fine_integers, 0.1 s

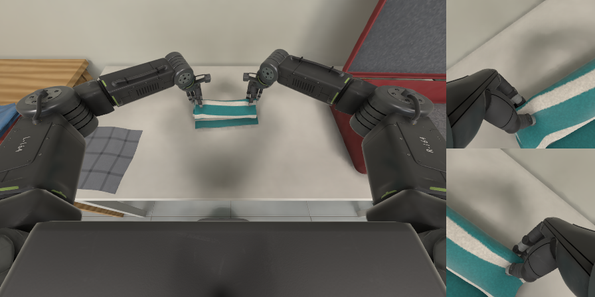R 625 -109 813, -22 15 -96, 98 6 -21, 8, tips 13 17 105, 21 37 104, 2 39 106, -11 39 103, -23 40 92. L 613 94 814, -19 -18 -96, -98 -6 21, 9, tips 14 -18 105, 16 -40 105, 5 -40 106, -11 -39 103, -24 -40 92. Base. Head 0 60. Camera 122 0 1285, 50 0 -87, 0 -100 0
62510,-10923,81347,-19872,-20801,565,846,1283,1711,10518,2062,3725,10388,185,3908,10619,-1075,3913,10299,-2319,3954,9167,61256,9403,81420,21101,-19513,-296,893,1389,-1842,10484,1563,-4000,10462,473,-3990,10634,-1106,-3937,10303,-2363,-4014,9221,0,0,0,16,10484

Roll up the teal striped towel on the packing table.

61333,-10954,82393,-20472,-21764,-1386,0,1473,4372,9798,1624,3002,10048,364,3231,10244,-1050,3863,10215,-2286,3968,9162,60081,9337,82412,21841,-20505,1497,0,1496,-4236,9791,1642,-2910,10015,416,-3305,10224,-1043,-3883,10218,-2354,-4011,9220,-4,0,0,4,10479
